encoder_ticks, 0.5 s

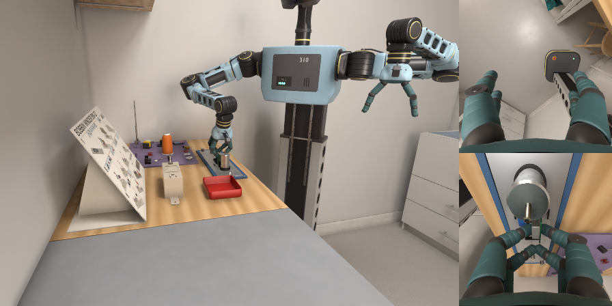R joints 52 56 -79 123 -114 102 -72, 309 -237 61, -21 -26 -94, 75 -66 1, 7, tips 19 -10 130, 19 13 130, -19 5 128, -19 -5 128. L joints 97 103 -75 137 -75 106 -54, 286 361 292, 0 0 -100, 0 -100 0, 112, tips 19 66 131, 19 -66 131, -19 -66 131, -19 66 131. Torso joints 753. Base. Camera 1278 377 406, -83 -48 -29, -51 86 2
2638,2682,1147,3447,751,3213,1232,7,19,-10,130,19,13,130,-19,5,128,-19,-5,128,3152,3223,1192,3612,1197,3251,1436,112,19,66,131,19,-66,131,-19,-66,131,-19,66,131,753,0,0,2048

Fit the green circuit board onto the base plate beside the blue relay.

2638,2684,1147,3447,753,3214,1230,23,19,-19,130,19,21,131,-19,16,130,-19,-16,130,3153,3223,1193,3613,1198,3251,1436,112,19,66,131,19,-66,131,-19,-66,131,-19,66,131,753,0,0,2048
